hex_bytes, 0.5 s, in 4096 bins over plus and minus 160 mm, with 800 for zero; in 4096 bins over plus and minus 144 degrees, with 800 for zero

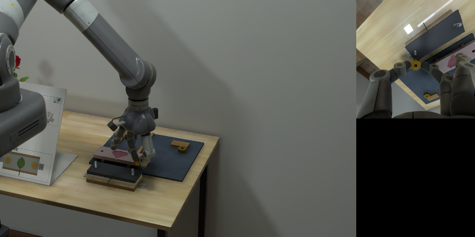R -104 952 1542, 0 100 0, -56 0 83, 24, tips 0 -24 175, 30 105 172, 0 23 177, -30 95 176. Camera 1801, 1 47 88, 100 -2 0

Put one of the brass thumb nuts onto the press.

8EC7E5845800800800F14800800800800800800800800800800800800
